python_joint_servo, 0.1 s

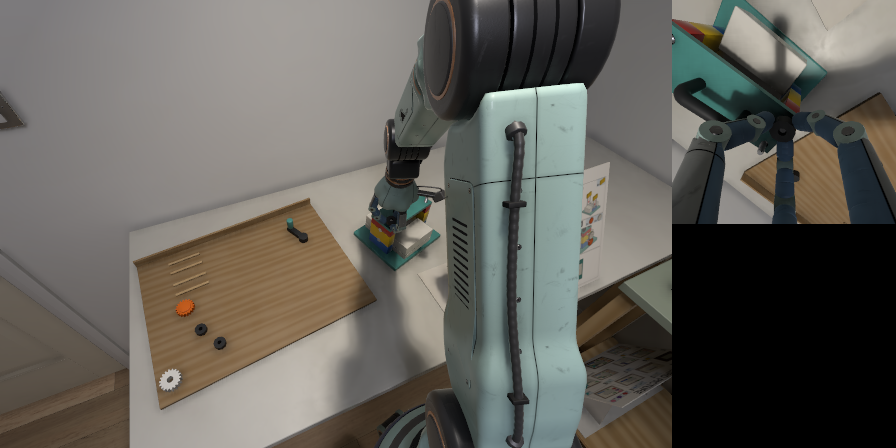R joints 35 22 113 5 31 -136, 371 -283 135, 9 -10 -99, -12 99 -11, 20, tips 0 -19 147, 16 9 146, -14 9 146. Torso joints 273. Base. Head -39 48. Camera 34 161 721, 52 -42 -74, -63 -78 0
arm.servo_j([0.618, 0.376, 1.978, 0.088, 0.544, -2.377])
arm.gripper.move(0.020)
arm.move_thumb(0.000, -0.019, 0.147)
arm.move_index(0.016, 0.009, 0.146)
arm.move_middle(-0.014, 0.009, 0.146)
torso.move(0.273)
base.move(0.000, 0.000, 0.000)
head.move(-0.680, 0.838)

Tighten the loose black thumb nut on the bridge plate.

arm.servo_j([0.615, 0.375, 1.978, 0.078, 0.544, -1.885])
arm.gripper.move(0.005)
arm.move_thumb(0.000, -0.010, 0.143)
arm.move_index(0.006, 0.002, 0.141)
arm.move_middle(-0.007, 0.002, 0.142)
head.move(-0.678, 0.838)
